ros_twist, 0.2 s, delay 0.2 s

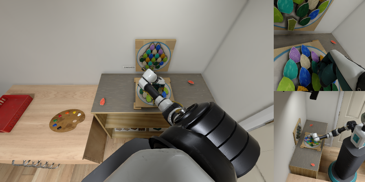R 390 -559 48, 0 0 -100, -17 -98 0, 0, tips 21 44 80, 17 46 124, 6 43 75, -10 40 66, -22 38 60. Base. Head -40 52. Camera 47 -53 747, 47 -39 -79, -64 -77 0

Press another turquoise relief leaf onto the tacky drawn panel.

twist: {linear: {x: -0.099, y: -0.132, z: 0.004}, angular: {x: 0.00, y: 0.00, z: 0.00}}
gripper: {position: 0.000}
thumb: {thumb_x: 0.000, thumb_y: 0.000, thumb_z: 0.000}
index: {index_x: 0.000, index_y: 0.000, index_z: 0.000}
middle: {middle_x: 0.000, middle_y: 0.000, middle_z: 0.000}
ring: {ring_x: 0.000, ring_y: 0.000, ring_z: 0.000}
little: {little_x: 0.000, little_y: 0.000, little_z: 0.000}
cmd_vel: {linear: {x: 0.000, y: 0.000}, angular: {z: 0.00}}
head: {pan: 0.00, tilt: 0.00}
